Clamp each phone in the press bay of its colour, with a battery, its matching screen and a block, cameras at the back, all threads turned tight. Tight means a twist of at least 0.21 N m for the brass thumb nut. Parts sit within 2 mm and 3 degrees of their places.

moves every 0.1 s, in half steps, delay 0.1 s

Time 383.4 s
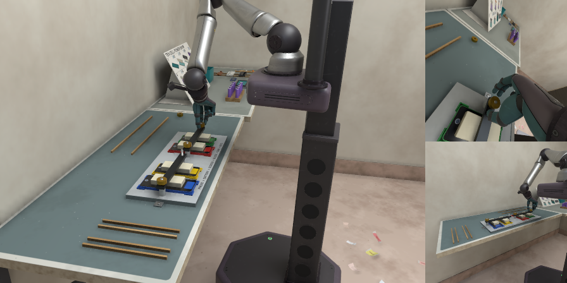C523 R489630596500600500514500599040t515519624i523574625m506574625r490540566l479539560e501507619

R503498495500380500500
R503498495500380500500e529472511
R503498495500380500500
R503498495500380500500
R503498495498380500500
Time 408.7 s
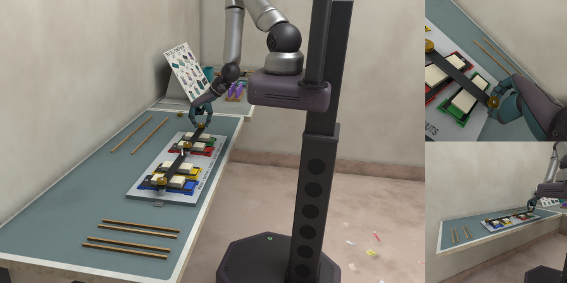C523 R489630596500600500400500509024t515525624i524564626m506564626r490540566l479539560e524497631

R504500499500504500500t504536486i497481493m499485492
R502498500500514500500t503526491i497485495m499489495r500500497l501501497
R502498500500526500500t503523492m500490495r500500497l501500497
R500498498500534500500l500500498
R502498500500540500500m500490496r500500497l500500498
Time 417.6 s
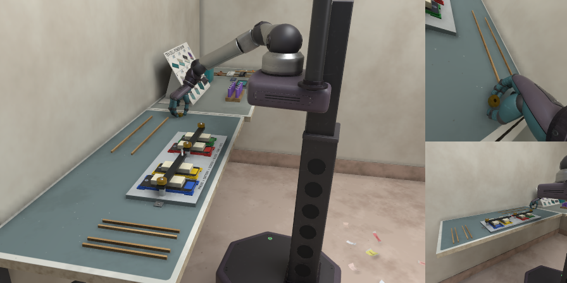C523 R463642666501600500416500446029t515523625i523567625m506566625r490540566l479539559e555548653

Rt500507499i500495500m500495500
Rt500501500i500499500m500498500
Rt501506499i500498499m500499499r500500499
Rt501511497i499496498m500497498r500500497l500500498
Rt501513497m500496498
Ri499495499m500495498r500500497l501500497
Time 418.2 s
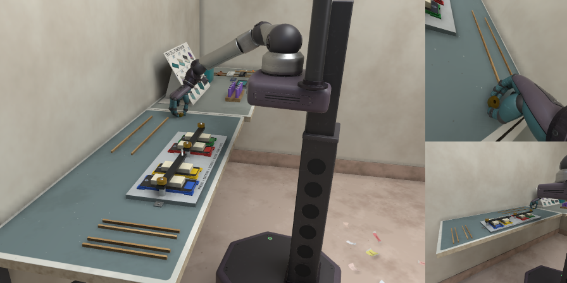C523 R463643666500600500416500446022t515526624i524564625m506563625r490540564l479540558e555548653

Rr500500497
Ri500494499l501500498
Rr499500497l500500498
hold
Rr500500497l500500498
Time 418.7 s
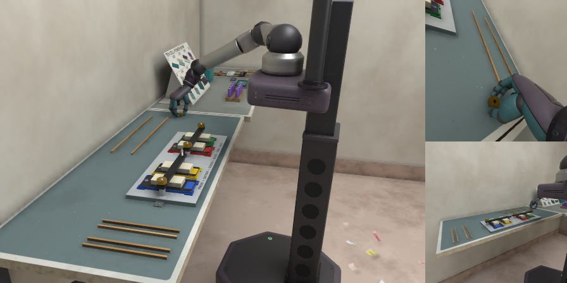C523 R463643666500600500416500446022t515526624i524563625m506562625r490540560l479540554e555548653

hold
R502496498r500501498l500501498
R501478496
R503452493
R503418477r500501499l500501499e525444501
R506398450
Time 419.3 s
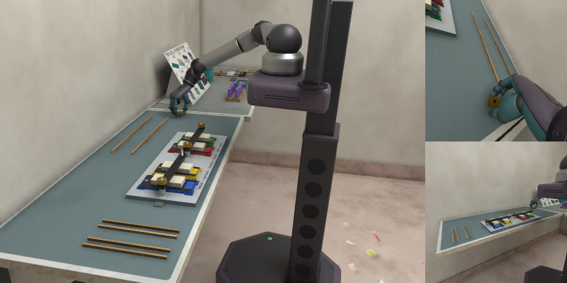C523 R463639665500600500416500446022t515526624i524563626m506562625r490541557l478541552e556544653

R508400411
R511416375r499501499
R515442350
R516462336
R516478329
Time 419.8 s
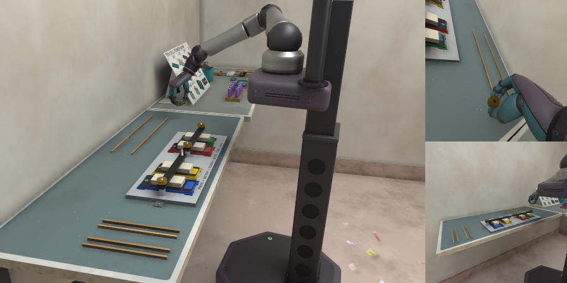C523 R464623646500600500416500446022t515526624i524563626m506562625r490542556l478542551e562525652

R518488327
R518494325
R520498325
R518498325
R518498327
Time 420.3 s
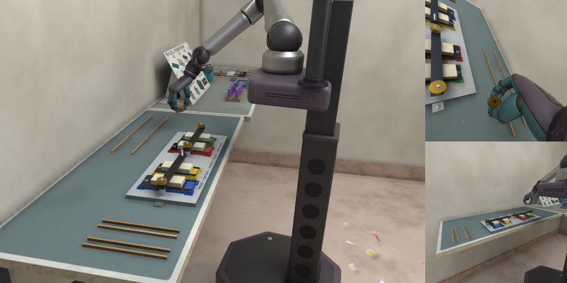C523 R467621612500600500416500446022t515526624i524563626m506562625r490542556l478542551e550509646

R518498327
R518498327
R518498329
R518496329t502511498i498494498m500496499r500501500
R517496331
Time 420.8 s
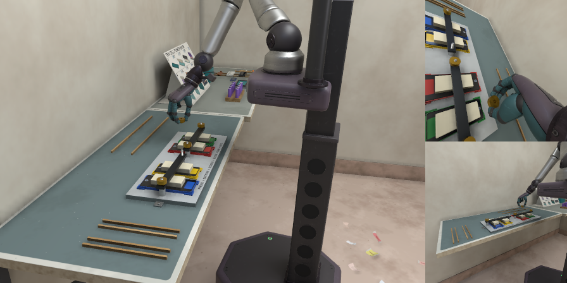C523 R470621578500600500416500446022t515526624i524563626m506562625r490542556l478542551e520492625

R516496329
R516498329
R517500333
R518506347e426502348
R516510368e443512371
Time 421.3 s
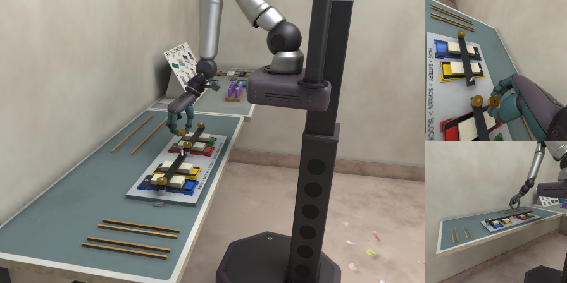C523 R473621545500600500416500446022t515526625i523564625m506562625r490543556l478542551e498488593

R514516407
R509516445
R505514474
hold
hold
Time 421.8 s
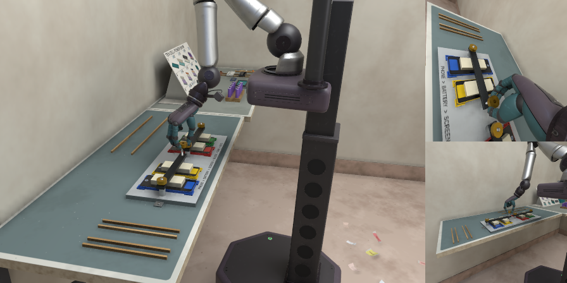C523 R475624530500600500416500446022t515526625i523564625m506562625r490543556l478542551e492491581

hold
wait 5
R505498503
hold
hold
hold
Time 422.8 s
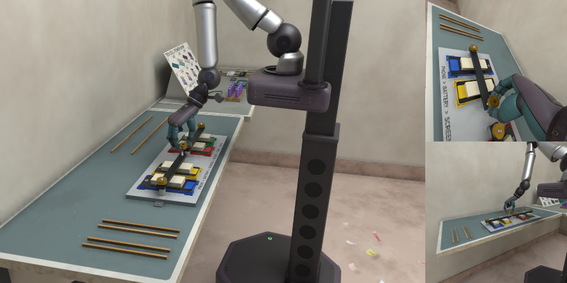C523 R475624530500600500416500446022t515526625i523564625m506562625r490543556l478542551e492491581

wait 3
Rt500511497
hold
hold
R498500502
R495500503
R493502504
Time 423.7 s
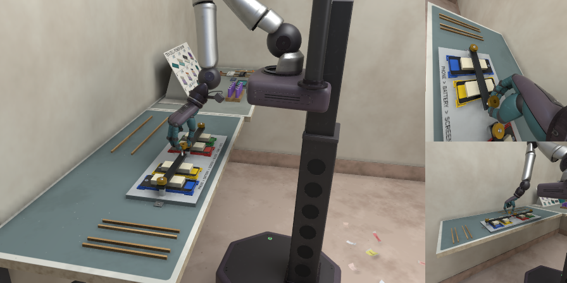C523 R475624530500600500416500446022t515526624i523564625m506562625r490543556l478542551e492491581

R496502501
R500502500
R502502500
R502504502
R502504502
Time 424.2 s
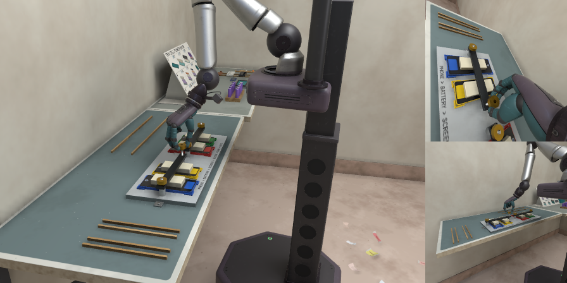C523 R474625530500600500416500446022t515526624i523564625m506562625r490543556l478542551e491492581

R502504502
R502504502
R502506502
R502508502
R502512500
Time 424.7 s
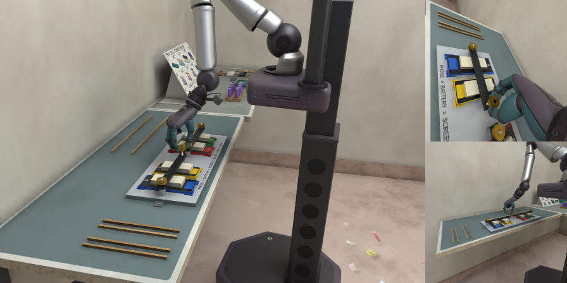C523 R474626530500600500416500446022t515526624i523564625m506562625r490543556l478542551e490493581

R502512500
R502512500
R502510502
hold
R502504502
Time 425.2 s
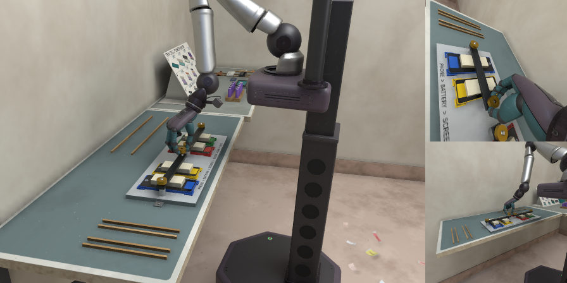C523 R474629530500600500416500446022t515526624i523564625m506562625r490543556l478542551e488496581

hold
hold
R500500480t501509498i500495499
R494500460t501504499i500498499m500498499
R475500448t501500500i500501500m500501500
R457498448t502501500i500505501m500504501
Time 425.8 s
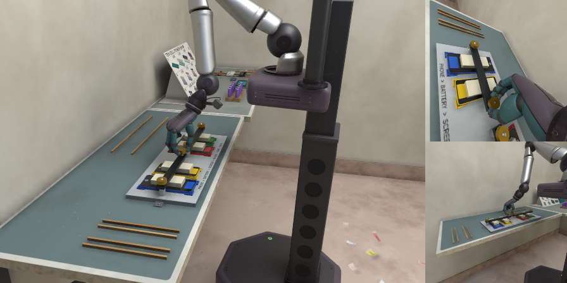C523 R474629528501600500416501446025t512521625i523561625m506561625r490543556l478542551e488496577

R439498472t501502500i500507501m500507501
R437498503t498501499i500510500m500512500r500499502l500500502
R458498535t495502499i500508500r500498506l500499503
R485498556t491500499r500499505l501497504
R520500557t489496499l501498505
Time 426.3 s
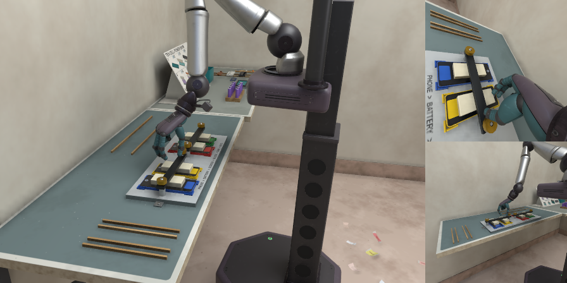C523 R464629524500600500416500446035t522524624i523573626m506574625r490541560l478541553e488496577

R548502543t490491500r500500502l500500503
R562502512t495489500r500500502l500500503
R556502485t499491501r500500502e492508491
R531500461t502496501r500500502
R502500451t504502501l501500501
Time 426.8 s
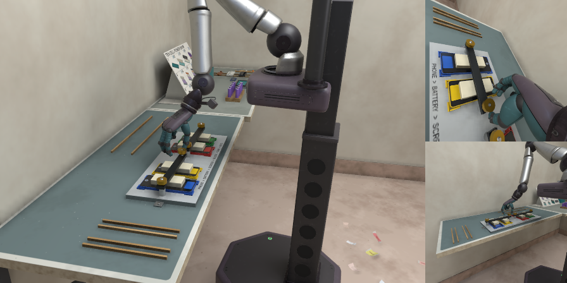C523 R472629529500600500416500446045t510515624i523574626m506575625r490541564l478539558e488497580

R474498454t505505500r500499501
R453498471t504508500r500499501
R444496497t503512500
R450498526t499514499r500500501
R475498550t494511499
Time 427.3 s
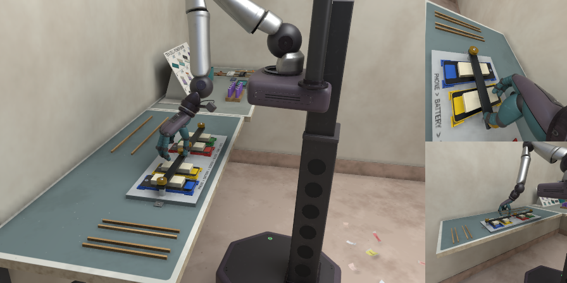C523 R467629522501600500416501446043t522517625i523574626m506575625r490540566l479539559e487496575

R506498560t491505499
R538500547t491498500
R557500527t494493501
R558502494t498489502
R545500470t501488502
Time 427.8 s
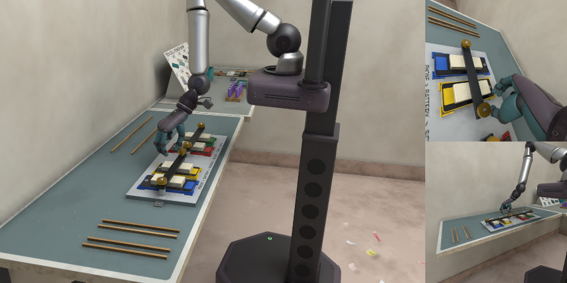C523 R469629530500600500416500446031t509529623i523574626m506575625r490540566l479539559e488496582

R519500451t506490501
R489498447t509496501
R459498461t510502501
R444498485t508507500e497502496
R448498517t503511500
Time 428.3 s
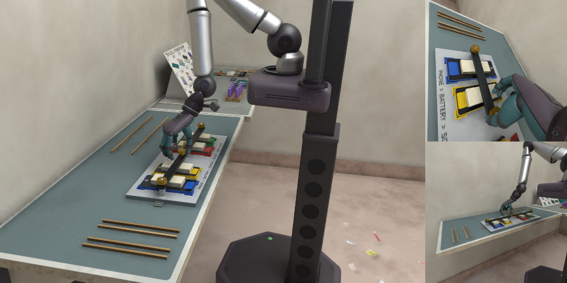C523 R470629522501600500416501446051t518508625i523574626m506575625r490540566l479539559e487497574

R464498542t497513499
R495498556t494510499
R524500556t489503500
R550502537t490495501
R562502512t490487502
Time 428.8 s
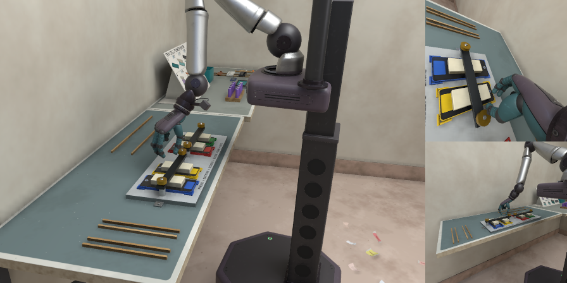C523 R465629529500600500415500447025t519534622i523574626m506575625r490540566l479539559e488496582

R555502479t495483503
R536502456t501482503
R501500447t506489501
R470500453t509497501
R451498477t509503500
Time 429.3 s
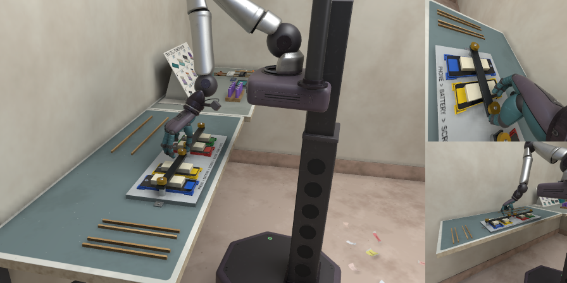C523 R472629525500600500416500446051t509509624i523574626m506575625r490540566l479539559e487497576

R444498503t506509500
R458498533t501514500
R478498553t495515500
R508498558t493515500
R528498549t486514499
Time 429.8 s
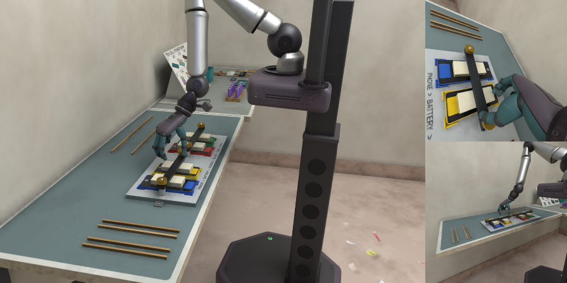C523 R466629525501600500416501446046t534514624i523574626m506575625r490540566l479539559e487497579

R540500529t481509500
R542500504t477501501e497506505
R527500480t475495502
R501500463t477495500
R472500461t477498498
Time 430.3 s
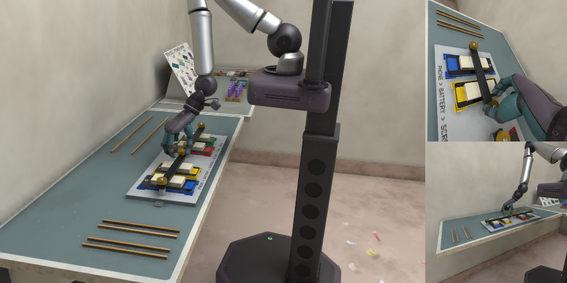C523 R473629527501600500415500447036t524524624i523574626m506575625r490540566l479539559e487498581

R449500471t481501497
R440498498
R442498526t488514498
R461498551t486518497
R487498566t482519497
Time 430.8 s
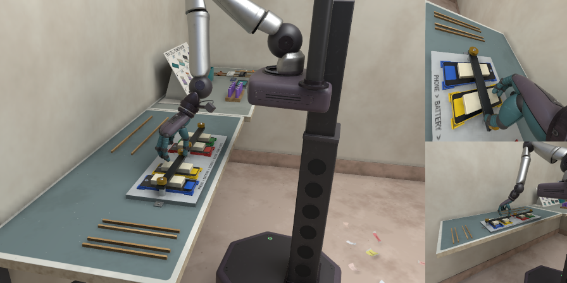C523 R468630522502600500415501447051t521508625i523574626m506575625r490540566l479539559e487497577

R512500561t478520496
R528500547t474515497
R531502522t472507498
R524502497t470498499
R502500477t469493499
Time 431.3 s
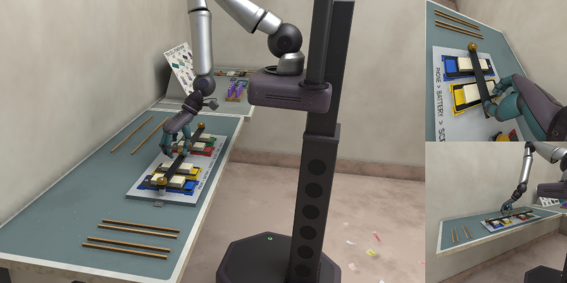C523 R473629527501600500415501447027t527532623i523574626m506575625r490540566l479539559e487498581

R475500466t470493497
R449500471t477498496
R434500489
R437498519t487512497
R448498543t489522497
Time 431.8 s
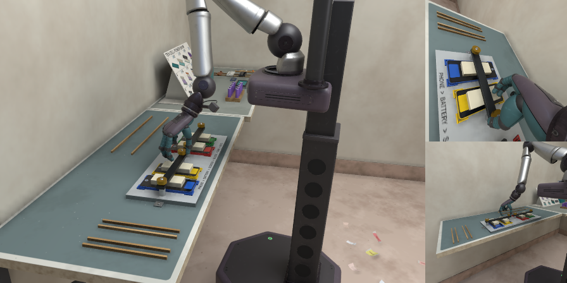C523 R470630522502600500415502447058t509502624i523574626m506575625r490540566l479539559e487497575

R471498557t488529497e509504565
R495498558t485534496e510506567
R520496537t490538495e506506550
R551500510t508510500e501506516
R549498480t512492503
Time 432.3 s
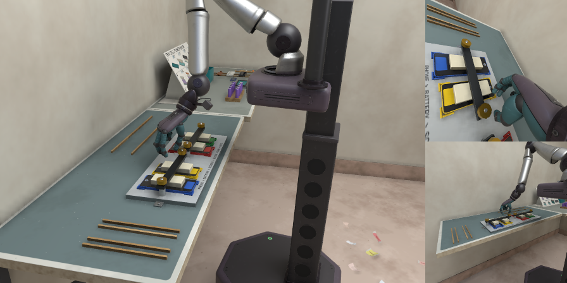C523 R468630530500600500415500447027t500532620i523574626m506575625r490540566l479539559e488498584

R532498459t512487504
R519498443t513489503
R505500436t514496502
R468498445t513504501
R436500468t505504500
